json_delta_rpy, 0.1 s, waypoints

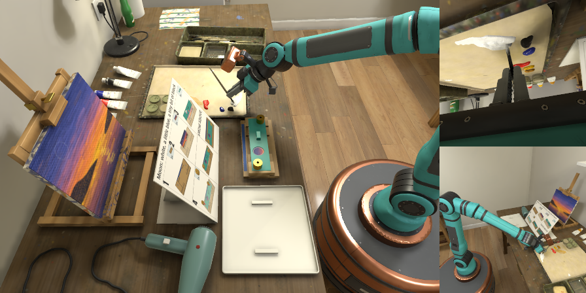R 629 -434 57, 66 -22 -72, 31 95 0, 5. Base. Camera 811 361 763, -10 -62 -78, -98 21 -4

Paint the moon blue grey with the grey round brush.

{"arm": {"position": {"x": 10.1, "y": 5.5, "z": 8.1}, "rotation": {"roll": 0.2, "pitch": 0.2, "yaw": -2.1}, "grip": 0.00}, "base": {"forward": 0.9, "left": -0.7, "turn_left": 0.0}}
